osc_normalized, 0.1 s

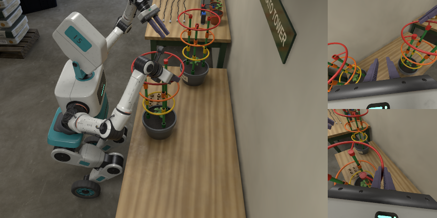R 549 -133 497, 51 50 -70, 70 -72 -1, 9. L 494 232 510, 63 -44 -64, -57 -82 0, 30. Base. Camera 507 -1111 1333, -1 68 -73, 100 1 -1

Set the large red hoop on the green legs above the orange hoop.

[0.000, 0.001, -0.013, 0.000, 0.000, 0.000, 1.00, 0.000, 0.000, 0.000, 0.000, 0.000, 0.000, 0.53, 0.000, 0.000, 0.000]
